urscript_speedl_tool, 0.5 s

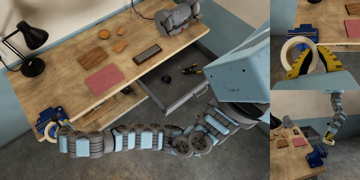R -395 899 273, -43 74 52, 66 -13 74, 13. Base. Camera 1222, -2 88 47, 100 2 0

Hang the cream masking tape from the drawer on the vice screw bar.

speedl(in_tool([0.000, 0.000, 0.000, 0.00, 0.00, 0.00]), a=5)
rq_move(241)
set_base([-0.005, -0.055, 0.129])
